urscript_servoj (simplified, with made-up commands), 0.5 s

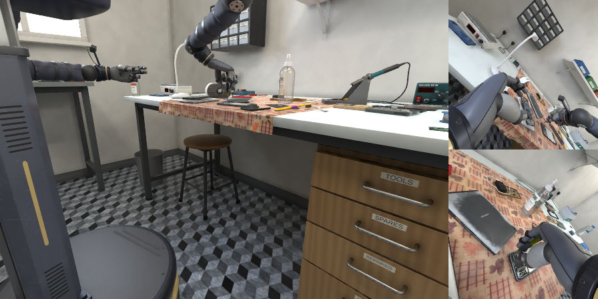R joints 70 22 -99 85 33 -99 125, 584 -163 817, 10 -13 -99, 58 -80 16, 3, tips 15 38 123, 24 57 125, 6 56 123, -10 41 59, -21 40 53. L joints -17 27 7 103 120 -36 -3, 470 230 905, 29 -96 0, -96 -29 0, 35, tips 15 -22 124, 24 -72 125, 6 -72 125, -10 -40 66, -22 -39 59. Torso joints 703. Base. Camera -283 -670 856, 82 49 -29, 52 -86 0
right: servoj([1.2162, 0.3758, -1.7277, 1.4754, 0.5830, -1.7205, 2.1790])
right: rq_move(246)
right: set_thumb([0.015, 0.038, 0.123])
right: set_index([0.024, 0.057, 0.125])
right: set_middle([0.006, 0.056, 0.123])
right: set_ring([-0.010, 0.041, 0.059])
right: set_little([-0.021, 0.040, 0.053])
left: servoj([-0.2894, 0.4648, 0.1209, 1.8019, 2.0915, -0.6318, -0.0526])
left: rq_move(162)
left: set_thumb([0.015, -0.022, 0.124])
left: set_index([0.024, -0.072, 0.125])
left: set_middle([0.006, -0.072, 0.125])
left: set_ring([-0.010, -0.040, 0.066])
left: set_little([-0.022, -0.039, 0.059])
set_torso([0.703])
set_base([0.000, 0.000, 0.0000])

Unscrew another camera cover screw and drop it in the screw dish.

right: servoj([1.2493, 0.4963, -1.8265, 1.6279, 0.4772, -1.4957, 2.0306])
right: rq_move(255)
right: set_thumb([0.017, 0.055, 0.117])
right: set_index([0.022, 0.046, 0.121])
right: set_middle([0.006, 0.050, 0.121])
right: set_ring([-0.011, 0.043, 0.056])
right: set_little([-0.021, 0.042, 0.051])
left: servoj([-0.2849, 0.4657, 0.1163, 1.7992, 2.0884, -0.6286, -0.0499])
left: rq_move(163)
left: set_thumb([0.016, -0.022, 0.124])
left: set_index([0.024, -0.071, 0.125])
left: set_little([-0.021, -0.039, 0.059])
set_base([0.000, 0.000, 0.0005])
